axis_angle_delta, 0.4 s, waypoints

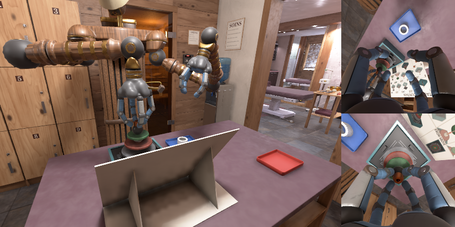R 665 -5 226, 0 0 -100, 14 -99 0, 36, tips 0 -28 179, 28 0 179, 0 28 179, -28 0 179. L 575 283 317, 6 -34 -94, -16 93 -34, 72, tips 0 46 179, 46 0 179, 0 -46 179, -46 0 179. Base. Camera 1294 -85 469, -89 32 -32, 34 94 1

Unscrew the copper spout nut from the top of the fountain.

right position: 0.1 -0.1 0.2; rotation: -0.26 0.07 -0.96 1.2; gripper: 3.6; thumb: 0.0 0.0 0.0; index: 0.0 0.0 0.0; middle: 0.0 0.0 0.0; ring: 0.0 0.0 0.0
left position: 0.1 0.0 0.2; rotation: -0.13 -0.99 0.11 0.1; gripper: 7.2; thumb: 0.0 0.0 0.0; index: 0.0 0.0 0.0; middle: 0.0 0.0 0.0; ring: 0.0 0.0 0.0
base: 0.0 0.0 0.0
